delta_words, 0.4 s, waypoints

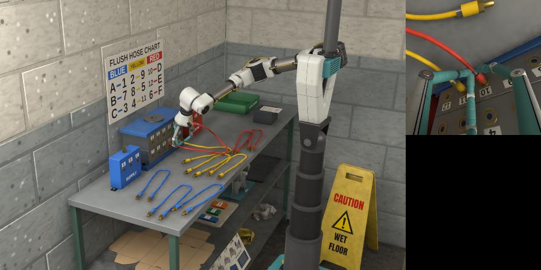R -122 970 2240, -24 92 30, -97 -23 -5, 7, tips 0 -10 198, 14 2 198, -3 -5 195. Base. Camera 1027, 0 38 93, 100 -1 0

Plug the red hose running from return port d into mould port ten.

R right 4 up 2 near 3 tipleft 1 open 17t500490502i502507502m487514504 B500500500
